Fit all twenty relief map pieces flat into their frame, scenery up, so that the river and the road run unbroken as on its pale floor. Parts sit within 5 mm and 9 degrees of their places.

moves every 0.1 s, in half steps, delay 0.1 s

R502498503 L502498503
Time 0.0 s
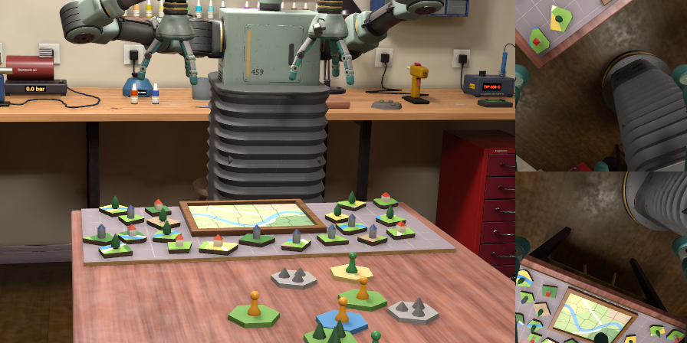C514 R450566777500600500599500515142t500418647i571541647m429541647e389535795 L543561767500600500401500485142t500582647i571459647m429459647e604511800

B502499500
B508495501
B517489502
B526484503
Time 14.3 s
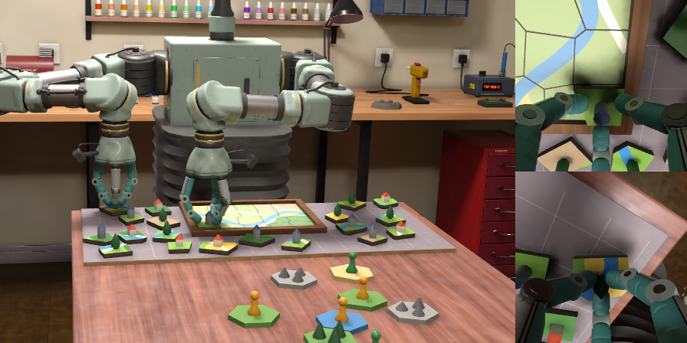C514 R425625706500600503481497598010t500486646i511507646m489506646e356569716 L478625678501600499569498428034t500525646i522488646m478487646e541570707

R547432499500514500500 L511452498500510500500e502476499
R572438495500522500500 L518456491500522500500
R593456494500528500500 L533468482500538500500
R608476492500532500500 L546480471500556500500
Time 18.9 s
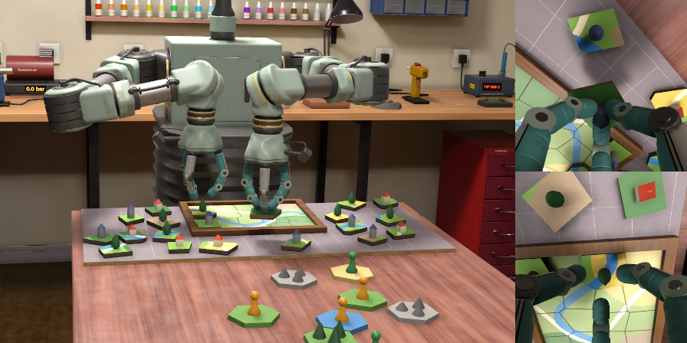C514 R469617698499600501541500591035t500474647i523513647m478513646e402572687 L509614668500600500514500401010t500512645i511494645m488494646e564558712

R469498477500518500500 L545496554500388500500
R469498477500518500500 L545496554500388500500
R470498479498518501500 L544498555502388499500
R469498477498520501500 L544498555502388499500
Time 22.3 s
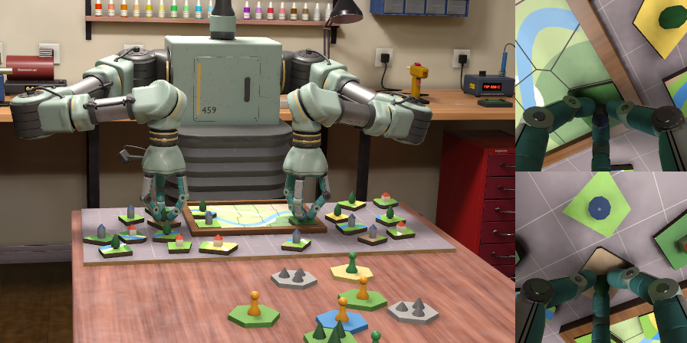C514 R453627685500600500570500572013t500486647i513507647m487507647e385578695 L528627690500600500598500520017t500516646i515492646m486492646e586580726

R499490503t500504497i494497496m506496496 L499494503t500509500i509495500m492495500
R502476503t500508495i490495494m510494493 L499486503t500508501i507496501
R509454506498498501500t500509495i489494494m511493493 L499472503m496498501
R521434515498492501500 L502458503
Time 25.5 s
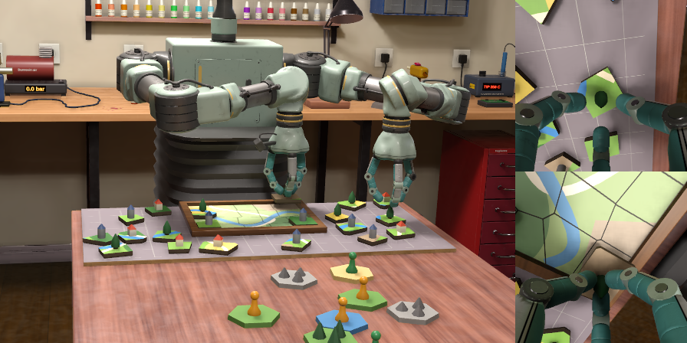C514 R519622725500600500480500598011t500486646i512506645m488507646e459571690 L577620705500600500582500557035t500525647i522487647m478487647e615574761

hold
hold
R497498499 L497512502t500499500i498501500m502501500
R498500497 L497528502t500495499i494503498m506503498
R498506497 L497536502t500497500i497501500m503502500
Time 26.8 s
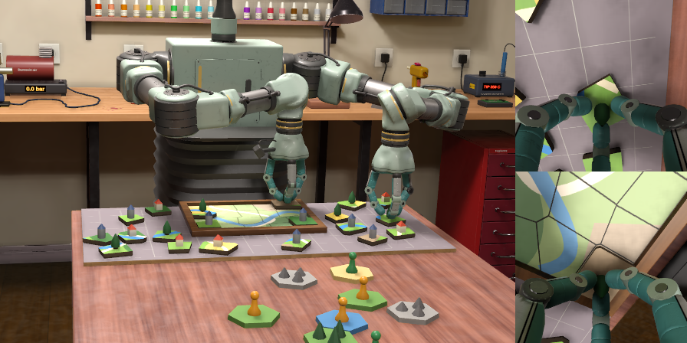C514 R520626725500600500481500598011t500486646i512506645m488507646e459574690 L576627705500600500582500557025t500521647i518490646m482490646e615579762

Rt500508496i491495495m509494495 Lm499499500
Rt500504499i495497498m504497498 Lt500494500i496502500m504502500
R498498501t500499500i500500501m500501500 L498498501t500495500
R498496501t500498500i501501500m499501500 Lt500495500i496502500
Rt500497500i502501500m498501500 L498500501t500495500i496502500m504502500
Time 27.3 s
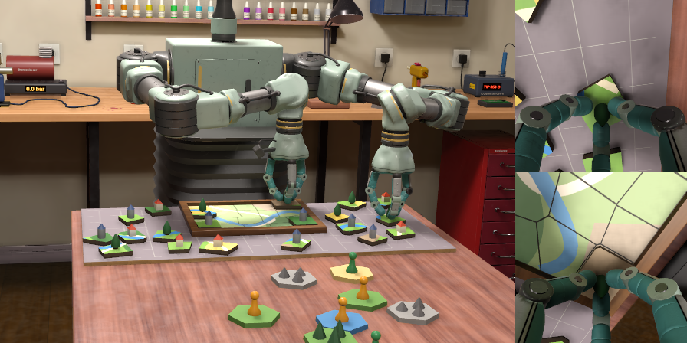C514 R520626725500600500481500598013t500485646i513507646m487507646e459574690 L576627705500600500582500557017t500516647i515491646m486492647e615579762

Rt500497500i503502500m497502500 Li496502500m504502500
Rt500492500i507504500m493504500 Lt500498499i498501499m502501499
R497494502t500492500i507505500m492504500 L497490502t500496497i495503497m506504496
R497488502t500493500i506504500 L496476500t500492495i491506494m510506493
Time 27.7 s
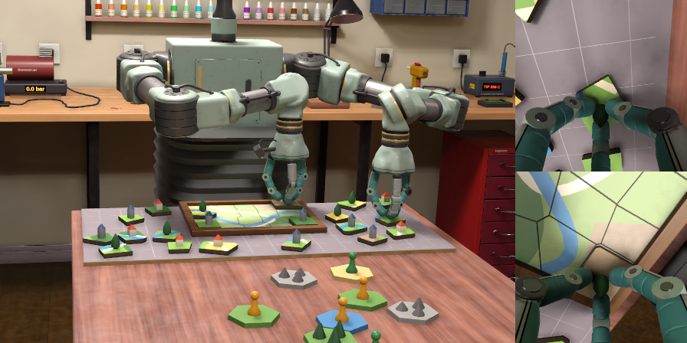C514 R520626725500600500481500598029t500477646i520511646m481511646e459574690 L576627705500600500582500557012t500513646i512493646m488492646e615579762

R497476502m496502501 L487456498500506500500t500490495i488507493m512508493
R496462500i502501501 L474438495500516500500
R486456500500498500500 L450432488500532500500
R469458496 L425440481500548500500t500494497i493504496m507505496
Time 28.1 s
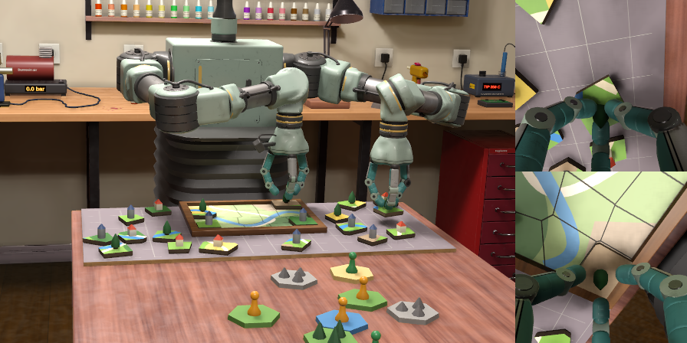C514 R519621725500600500481500598035t500474646i522513647m478512647e459570690 L573619704500600500587500550011t500513646i512493646m488493646e614574759

R446468489500496500500 L401456474500564500500
R421480483500494500500 L381474468500576500500
R404490478500492500500e406506474 L370488465500582500500
R393496475500490500500e396508477 L365494464500586500500
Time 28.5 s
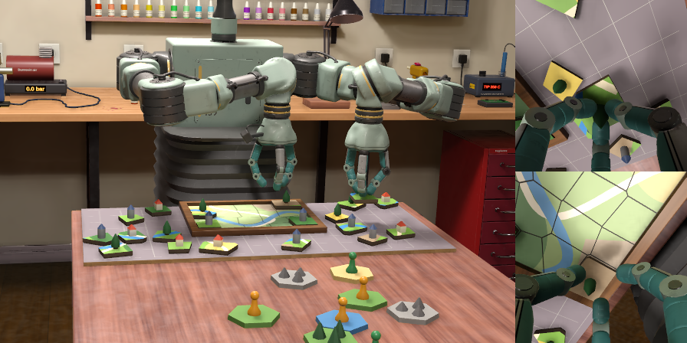C514 R508617722500600500478500598035t500474646i523513647m478512647e449568687 L555614699500600500599500512011t500513646i512493646m488493646e606570744

R390498474500490500500 L363496465500588500500
R388500475501490502500 L363498465498588501500
R389498477500492500500 L363498465498588501500
R389498477500492500500 L365496464498586501500
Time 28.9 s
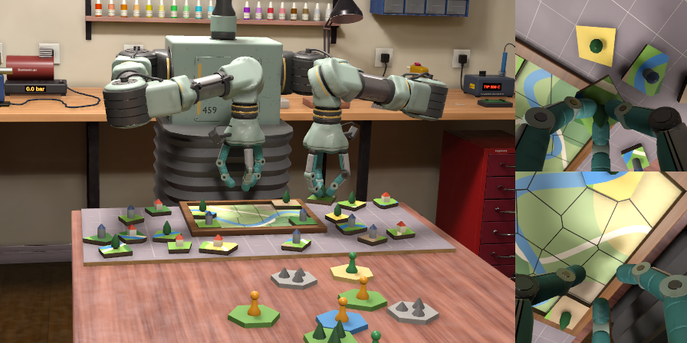C514 R490617717500600500472500596035t500474646i523513647m478512647e430568684 L533614693500600500592500462011t500513646i512493646m488493646e591567728

R389498477500492500500 L365496464500586500500
R388498475501490502500 L365496464500588500500e384484426
R390496474501490502500 L366496466498586501500
R390496474500490500500 L371498467498584501500
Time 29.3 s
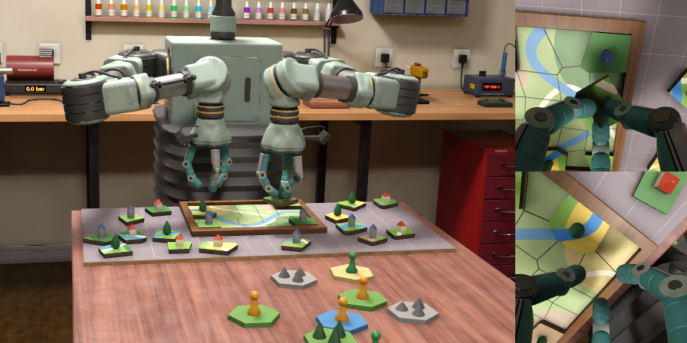C514 R469617713500600501467500594035t500474646i523513647m478512647e408567686 L507614686500600501557500418011t500513646i512493646m488493646e572564716

R394498477498492501500 L385502470498574501500t500493497m508506496
R396500477498492501500 L405512476500562500500
R408506482499492503500 L430528482498546501500
R429514485 L456546490498530501500
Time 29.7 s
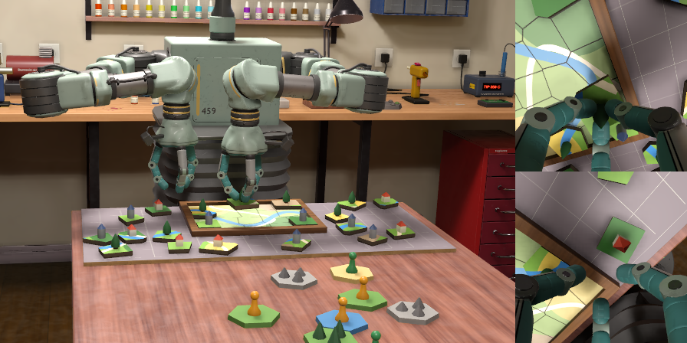C514 R454618709500600500463500593035t500474646i523513647m478512647e386565693 L492616682501600501528500404011t500513646i512493646m488493646e556562710

R455514492500496500500 L478546495499518503500
R479510497 L493532500
hold
hold
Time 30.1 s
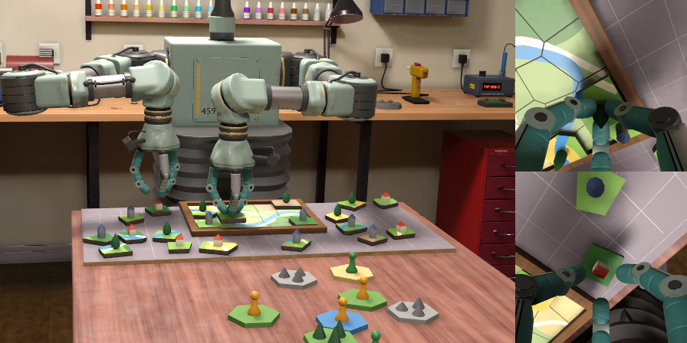C514 R448620708501600500461500592035t500474646i523513647m478512647e379566697 L489623681500600501520501402011t500513646i512493646m488493646e554566709

hold
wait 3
R504498502 L504496502
L505496504
hold
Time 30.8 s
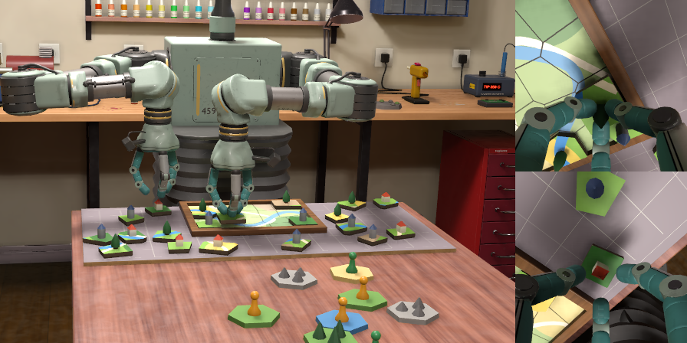C514 R448620708501600500461500592035t500474646i523513647m478512647e379566697 L490622681500600500520500402011t500513646i512493646m488493646e554566709

R502496503 L504498502i493504497m507507496
R502496503
hold
hold
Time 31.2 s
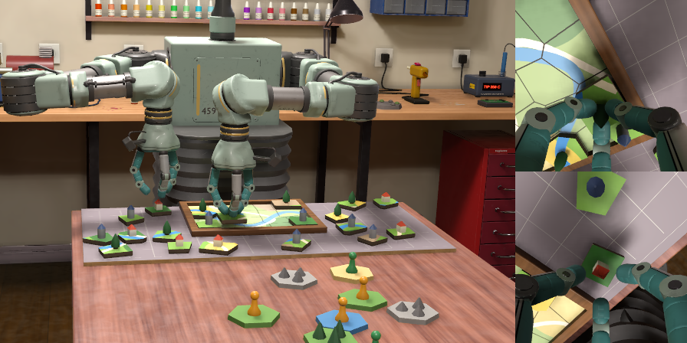C514 R448620708501600500461500592035t500474646i523513647m478512647e379566697 L490623681500600500520500402011t500513646i512493646m487494646e554566709

R502512503i498499499m501500499 L503498505499500498500
R502528503499500503500t500503499i494497498m505497498 L503500508498502497500
R502536503t500502500i497499500m503499500 L501508506
R501532502i498499500m502499500 L500514504
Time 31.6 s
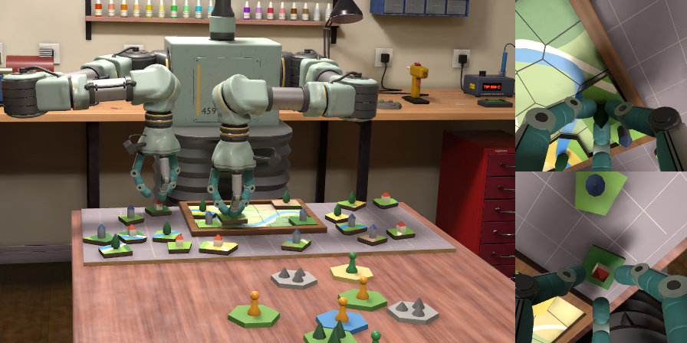C514 R448624708500600500461500592029t500476646i519511646m481511645e380568696 L490623681501600500520499402011t500513646i512493646m487494646e554566709

R501524502t500505498i493496497m506496497 L500520500
R501516502t500499500i499499500m500499500 L499518498
Rt500503499i495497498m504497498 L500512500
Rt500499502i504502502m497502502 Li494505496m508505495
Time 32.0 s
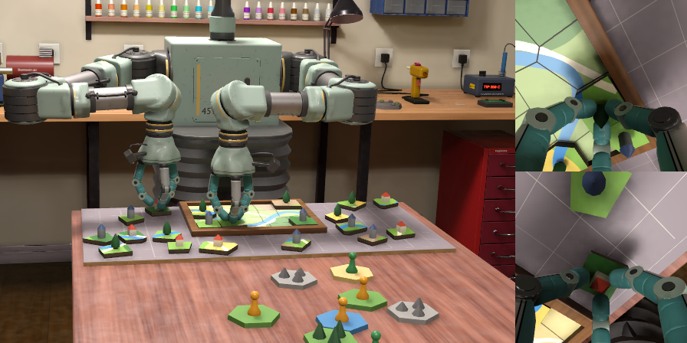C514 R448627708499600500461500592022t500478645i515509645m484509644e380571697 L490626681501600500520499402011t500513646i512493646m488494646e554568709

Rt500501500i499499500m501500500 L501500502
Rt500499501i504502502m497502502 Lt500492496i492506495m510506494
Lt500490495i491506495m511507494
Li490507494m511508493
R501498502t500507500i496498500m503498500 Lt500495498i495504497m506504497
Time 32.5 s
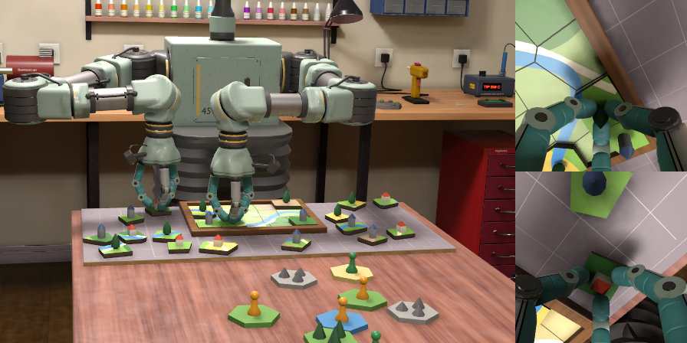C514 R448627708499600500461500592027t500478646i519510647m481510646e380571697 L490626681501600499520499402011t500513646i512493646m488493645e554568709

R501500502t500510500m504498500 Lt500501500i500501500m500500501
Rt500504500m504498500 L501498502t500502500i501499500m499499500
Rt500504500i496498500m504498500 Lt500503500i502499500m498499500
Ri496498500m504498500 Lt500504500i503498500m497498500
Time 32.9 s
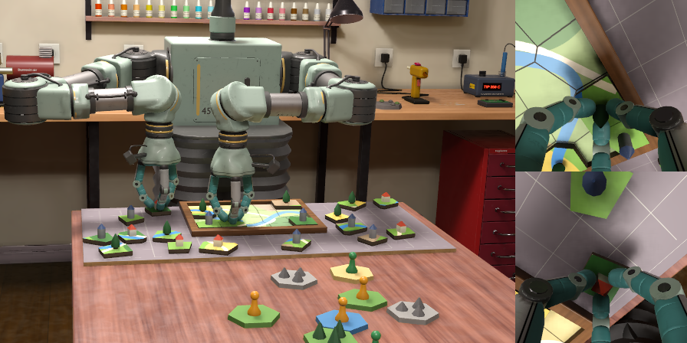C514 R448628708499600500461500592015t500485646i514508647m486508647e380571697 L490626681501600500519499402015t500516646i513492646m486492646e554568709

Rt500502499i497499499m503499499 Lt500508500i508496500m492496500
R502490503t500505497i493496496m507496496 L502492503t500509500i509495500m492495500
R502476503t500509495i488493492m512493492 L502484503
R512456500500506500500 L502470503i503498501m497498501
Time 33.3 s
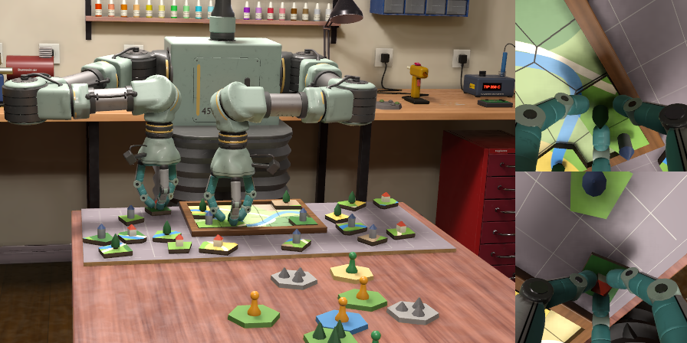C514 R448627708499600500461500592011t500487645i512507646m487507646e380570697 L490626681501600500520499402033t500524646i521487646m479488646e554567709

R525436494500516500500 L504456502
R546432488500534500500i489495494m511495494 L514448500500496500500
R571438482500552500500 L533452496500488500500
R593458475500568500500 L559462492501476502500
